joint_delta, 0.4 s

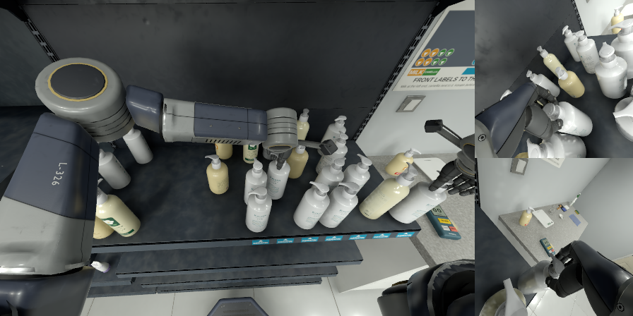R joints 98 97 -89 99 60 -80 78, 373 -586 181, 2 -1 -100, 30 -96 2, 24, tips 14 29 124, 17 69 126, 3 66 126, -13 60 122, -28 62 109. L joints -7 110 -107 82 75 -61 73, 483 -162 183, 2 -1 -100, -92 40 -2, 24, tips 16 -28 124, 23 -68 126, 3 -65 125, -13 -59 121, -27 -61 109. Torso joints 832. Base. Camera 116 -8 594, 69 -3 -72, -5 -100 0

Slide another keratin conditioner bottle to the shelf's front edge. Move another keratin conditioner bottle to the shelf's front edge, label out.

R501501502502501499500485t503539481i502470489m502485493r500500500l500500500 L418499521542471325726485t504466485i498527490m501512495r500500500l500499500 B500500500
